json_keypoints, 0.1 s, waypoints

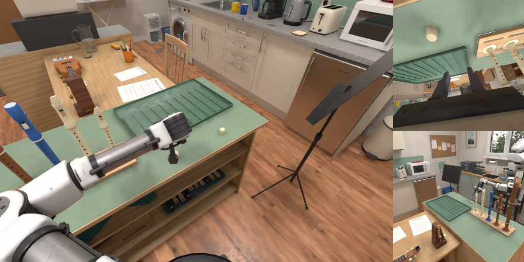R 740 168 149, 54 43 -72, -62 78 0, 40. Base. Camera 253 4 646, 72 3 -69, 5 -100 0
{"arm": {"points": [674.4, 116.3, 235.5, 758.5, 144.2, 149.1, 721.1, 191.6, 149.1]}, "base": [0.0, 0.0, 0.000]}

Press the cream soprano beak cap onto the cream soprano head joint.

{"arm": {"points": [697.6, 68.6, 171.9, 780.5, 95.4, 84.1, 743.3, 143.0, 84.2]}, "base": [-0.2, 0.3, 0.000]}
